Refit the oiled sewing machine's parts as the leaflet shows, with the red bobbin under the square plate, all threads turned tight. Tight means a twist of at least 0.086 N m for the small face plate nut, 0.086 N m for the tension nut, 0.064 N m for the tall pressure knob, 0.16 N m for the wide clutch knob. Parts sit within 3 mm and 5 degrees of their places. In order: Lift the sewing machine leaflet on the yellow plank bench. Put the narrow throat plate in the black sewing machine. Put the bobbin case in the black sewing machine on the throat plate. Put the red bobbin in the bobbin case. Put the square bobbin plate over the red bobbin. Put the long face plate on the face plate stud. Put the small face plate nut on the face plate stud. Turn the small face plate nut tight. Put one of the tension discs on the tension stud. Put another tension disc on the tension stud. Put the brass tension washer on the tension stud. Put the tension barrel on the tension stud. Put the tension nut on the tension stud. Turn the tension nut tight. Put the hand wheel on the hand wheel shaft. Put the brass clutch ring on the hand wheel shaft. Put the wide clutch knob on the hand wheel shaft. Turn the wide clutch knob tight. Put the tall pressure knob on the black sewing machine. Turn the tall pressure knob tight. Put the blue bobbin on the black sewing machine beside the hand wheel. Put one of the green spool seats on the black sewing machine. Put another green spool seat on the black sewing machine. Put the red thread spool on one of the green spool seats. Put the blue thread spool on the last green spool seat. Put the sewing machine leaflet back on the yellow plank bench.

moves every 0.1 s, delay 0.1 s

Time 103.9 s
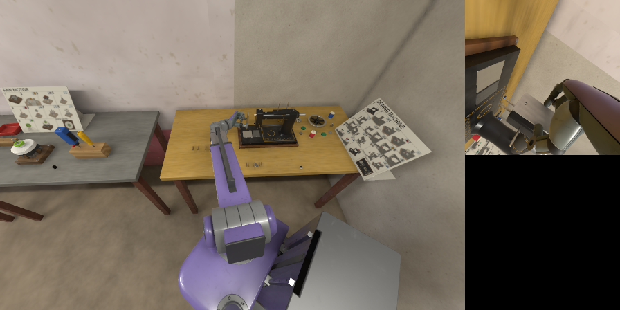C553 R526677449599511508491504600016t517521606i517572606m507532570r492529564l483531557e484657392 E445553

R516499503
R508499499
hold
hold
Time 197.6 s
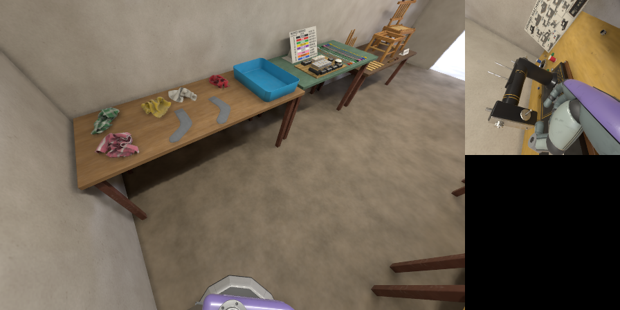C552 R684682148553496415421534449013t517525604i517570605m506536586r492531578l482532570e657669203 E595552

B500551500
B500556501
B499559501
B499564500
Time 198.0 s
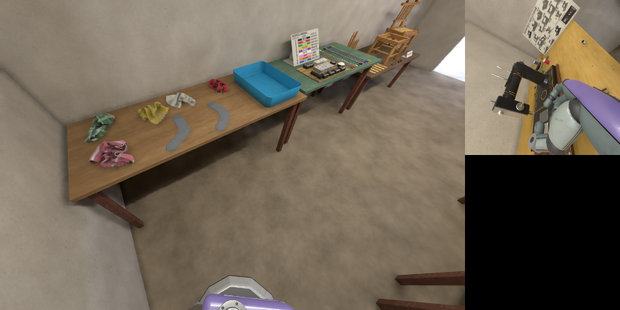C552 R687685149553496415421534449013t517525604i517570605m506536586r492531578l482532570e660672204 E595552

B499568500
B499569501
B499573501
B499574501
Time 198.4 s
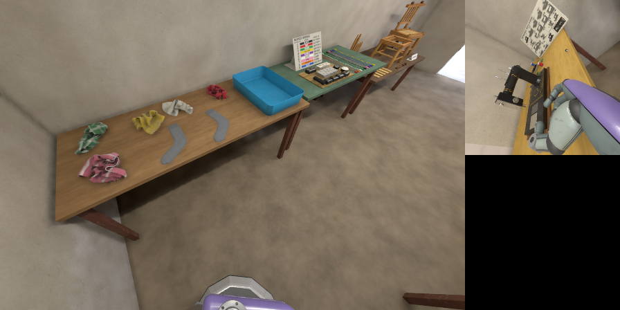C552 R688682150554496416421534448013t517525604i517570605m506536586r492531578l482532570e661669205 E595552

B499575501
B499575501
B499576501
B499574501
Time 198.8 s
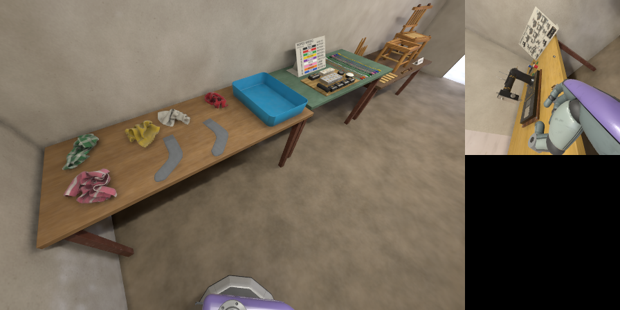C552 R683683146553496415421534449013t517525604i517570605m506536586r492531578l482532570e657670201 E595552

B499573501
B500572500
B500569500
B499565501
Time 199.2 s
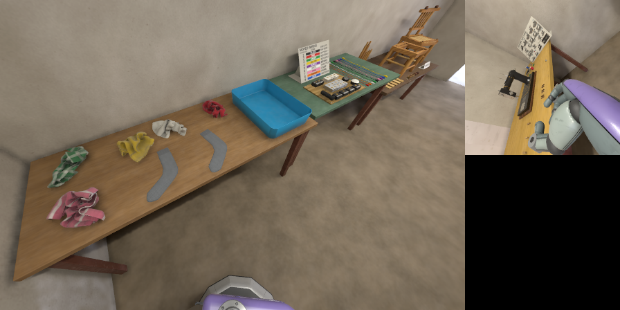C553 R683681147553496415421534449013t517525604i517570605m506536586r492531578l482532570e656669201 E595552

B499562501
B499557501
B499552500
B499548500
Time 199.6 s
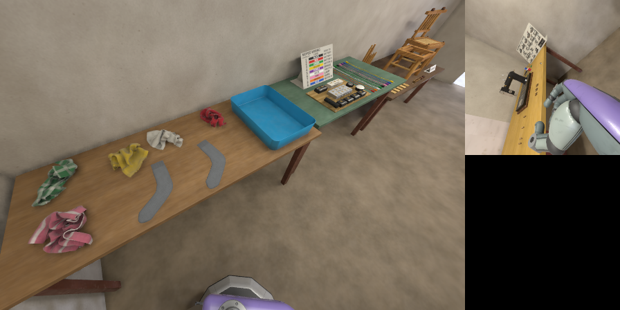C552 R687682147553496415421534449013t517525604i517570605m506536586r492531578l482532570e660670201 E595552

B500542500
B500535501
B500529501
B500523500
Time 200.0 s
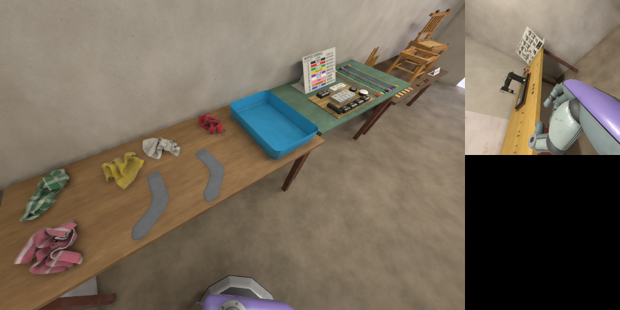C552 R686679145553496415421534449013t517525604i517570605m506536586r492531578l482532570e659666199 E595552

B500516500
B500509500
hold
hold
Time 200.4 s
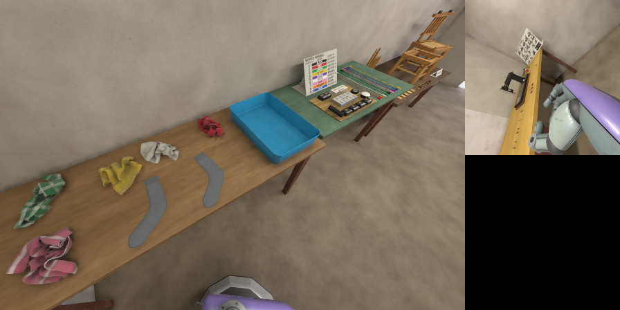C551 R686679145553496415421534449013t517525604i517570605m506536586r492531578l482532570e659667199 E595552

hold
hold
hold
E493500
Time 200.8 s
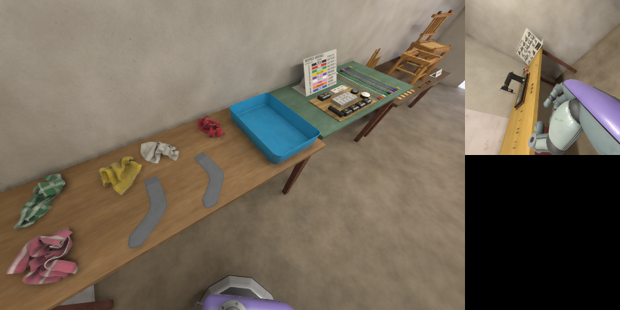C551 R686679145553496416421534449013t517525604i517570605m506536586r492531578l482532570e659667200 E595552

E478500
E455500
E430500
E404500
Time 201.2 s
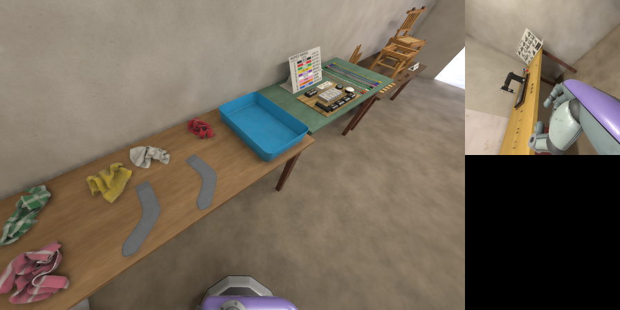C553 R694679163560496420426534442013t517525604i517570605m506536586r492531578l482532570e662666215 E589552

E382500
E362500
E344500
E330500
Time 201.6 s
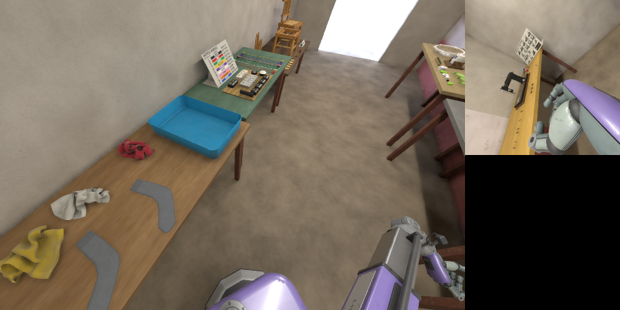C552 R706680251589496454458534416013t517525604i517570605m506536586r492531578l482532570e655668285 E560552

E321500
E316500
E315500
E319500
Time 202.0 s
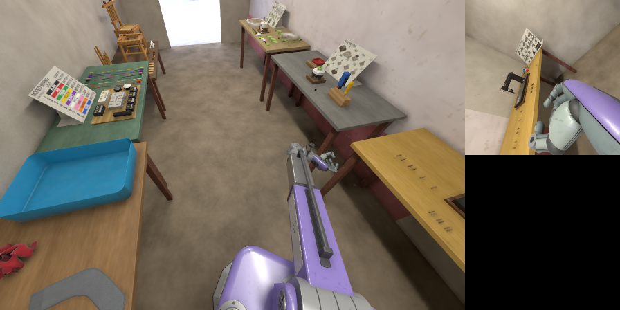C552 R640675382597496525525534409013t517525604i517570605m506536586r492531578l482532570e580662373 E517552

E326500
E338500
E353500
E372500
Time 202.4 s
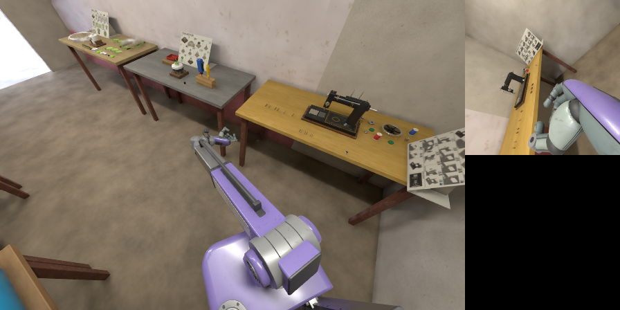C552 R500680438554496584580534450013t517525604i517570605m506536586r492531578l482532570e462668391 E475552

E393500
E418500
E445500
hold
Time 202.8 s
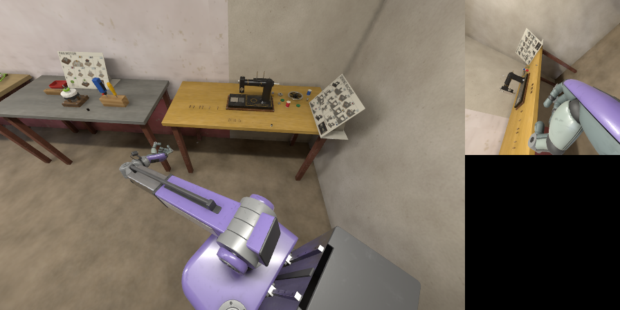C552 R404679411507496600594534495013t517525604i517570605m506536586r492531578l482532570e393666351 E449552

hold
hold
hold
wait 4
R501502500
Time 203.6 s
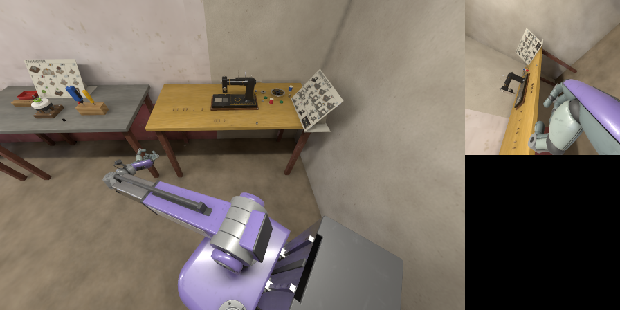C552 R385679400497496600594534504013t517525604i517570605m506536586r492531578l482532570e380666339 E445552

R501505500e500506500
R501509500e500510500
R501512500e500513500
R501515500e500516500
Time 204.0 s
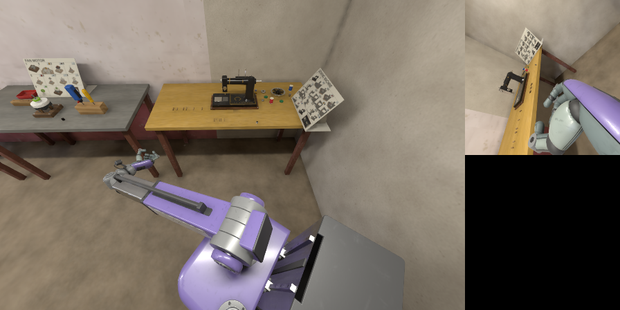C552 R385686404498496600594534503013t517525604i517570605m506536586r492531578l482532570e380673344 E445552

R501518501e500519501
R501522501e500523501
R502525500e500525500
R502528500e500528500
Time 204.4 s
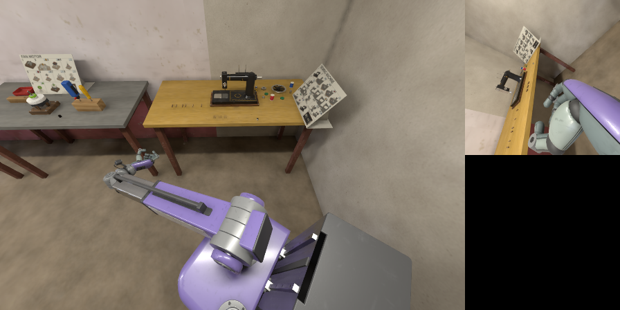C552 R381681397498496600594534503013t517525604i517570605m506536586r492531578l482532570e376667337 E445552

R501529500e499529499
R501527500e499528500
R501524500e499524499
R501522500e500523500
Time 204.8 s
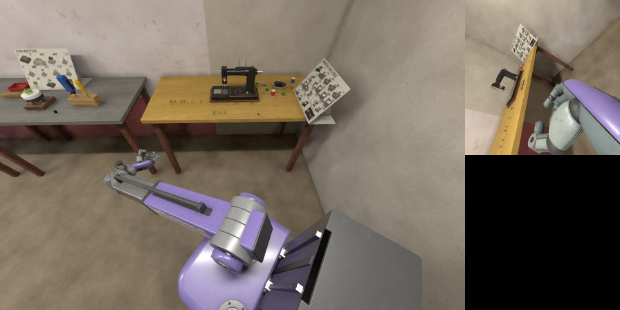C552 R381681398497496600594534504013t517525604i517570605m506536586r492531578l482532570e377667337 E445552

R501523500e500524500
R501524500e500524501
R501522500e500523500
R501522500e500523500
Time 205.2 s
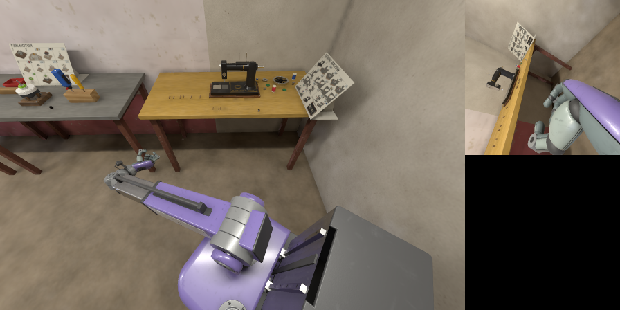C552 R384682399497496600594534504013t517525604i517570605m506536586r492531578l482532570e379668338 E445552

R501523500e500524500
R501524500e500525500
R501525501e500526500
R501523501e500524500
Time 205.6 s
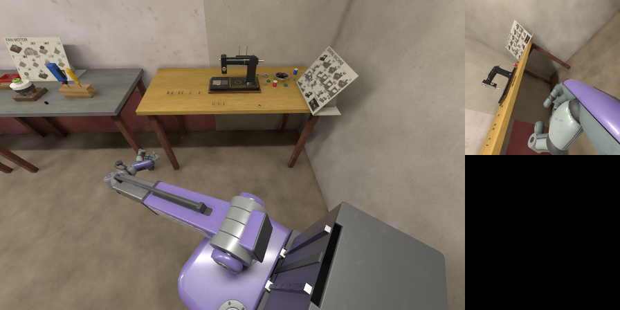C552 R382682403495496600594534506013t517525604i517570605m506536586r492531578l482532570e379668342 E445552

R501520500e500521500
R501521500e500522500
R501522500e500523500
R501523500e500524500
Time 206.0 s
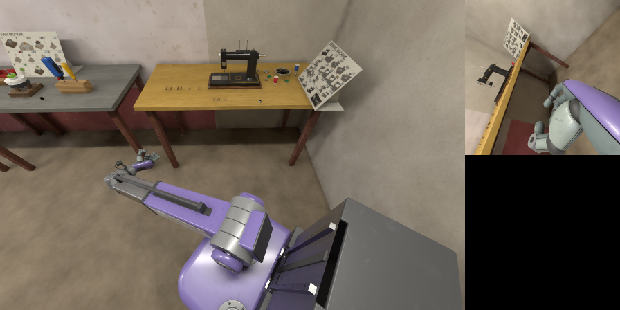C552 R384685401498496600594534503013t517525604i517570605m506536586r492531578l482532570e379670340 E445552

R501524500e500525500
R501525500e500526500
R501525500e500525501
R501524500e500525500
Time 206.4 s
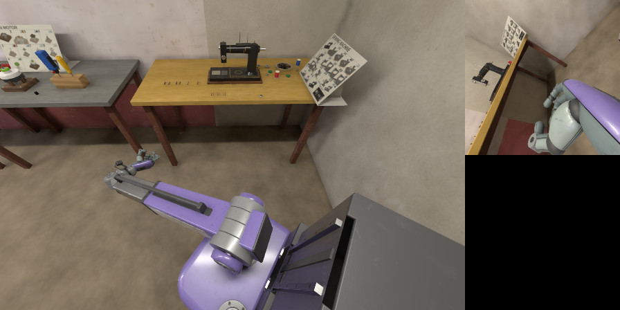C552 R380683398496496600594534505013t517525604i517570605m506536586r492531578l482532570e376668337 E445552

R500524500e500525501
R500522500e499523500
R501523500e500524500
R501523500e500524500
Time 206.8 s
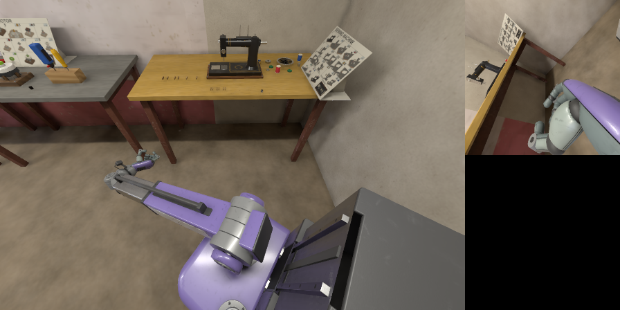C552 R386684397497496600594534504013t517525604i517570605m506536586r492531578l482532570e382670336 E445552

R501524500e500525500
R501524500e499524500
R501526500e500526500
R501521500e500522500
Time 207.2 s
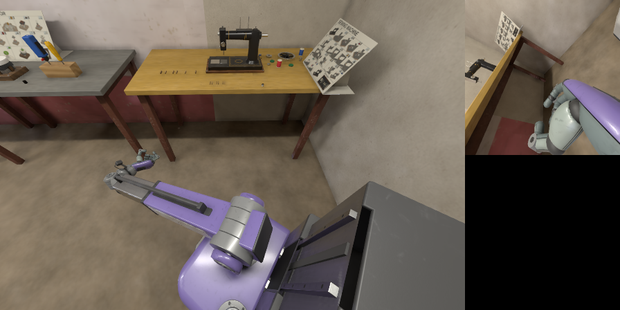C553 R385684394496496600594534505013t517525604i517570605m506536586r492531578l482532570e381670333 E445552

R501521500e500521501
R501522500e500523500
R500523501e500525500
R500522500e499522501
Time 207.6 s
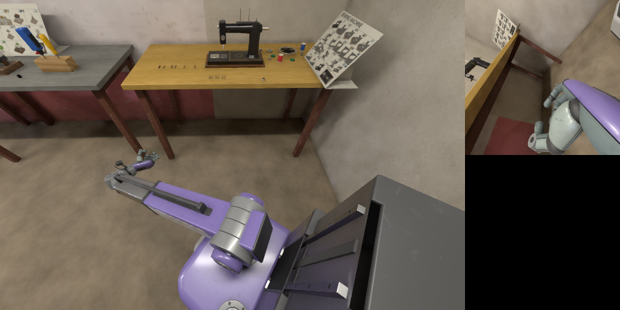C552 R385684399497496600594534504013t517525604i517570605m506536586r492531578l482532570e380669338 E445552

R501520500e500521500
R501518500e500520500
R501515500e500516500
R500511500
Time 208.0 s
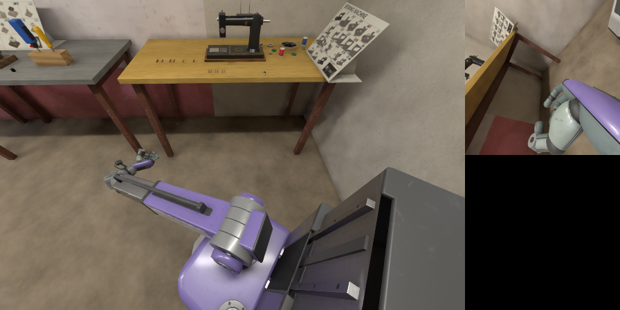C551 R385680404497496600594534504013t517525604i517570605m506536586r492531578l482532570e381667343 E445552

R501507500e500508500
hold
hold
hold
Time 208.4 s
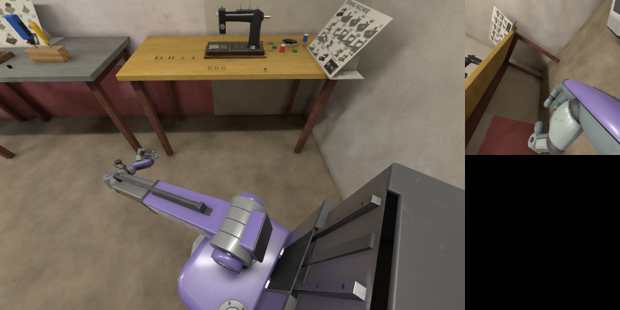C552 R386682400497496600594534504013t517525604i517570605m506536586r492531578l482532570e382669339 E445552

hold
hold
R500502500
R500505500
R500509500e500510501
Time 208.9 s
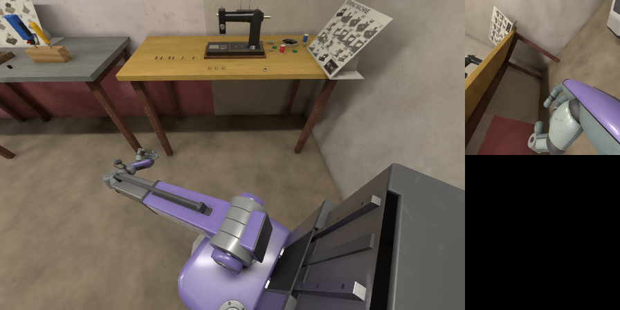C552 R386682400497496600594534504013t517525604i517570605m506536586r492531578l482532570e382669339 E445552

R501514500e500514500
R501518500e500519500
R501521500e500522500
R501526500e500527500
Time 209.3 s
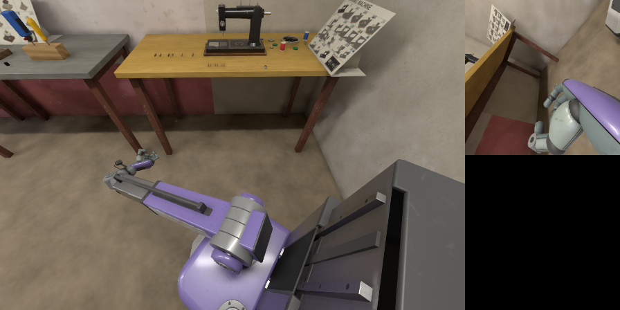C552 R379683400497496600594534504013t517525604i517570605m506536586r492531578l482532570e375669339 E445552

R501529500e500529500
R500527500e500528500
R500522500e499523500
R500522500e499523500
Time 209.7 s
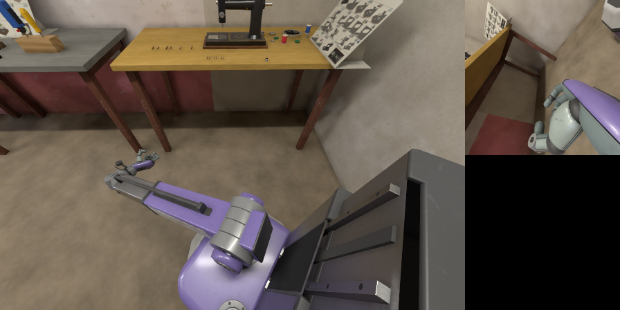C552 R384687401497496600594534504013t517525604i517570605m506536586r492531578l482532570e379673340 E445552

R501523500e500524500
R501523501e500524500
R501523501e500524500
R500524500e499525500
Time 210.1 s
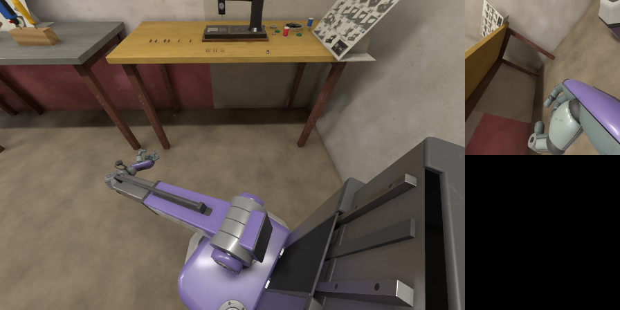C552 R382683401496496600594534505013t517525604i517570605m506536586r492531578l482532570e378668340 E445552

R500525500e499525500
R501523500e500523500
R501519500e500520500
R501520500e500521500
